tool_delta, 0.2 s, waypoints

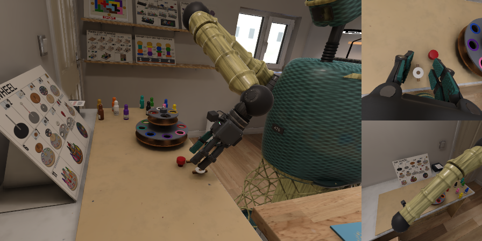R 88 329 536, -57 82 0, 0 0 100, 49. Camera 1282, 4 38 93, 100 -9 0

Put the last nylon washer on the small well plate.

R496500507
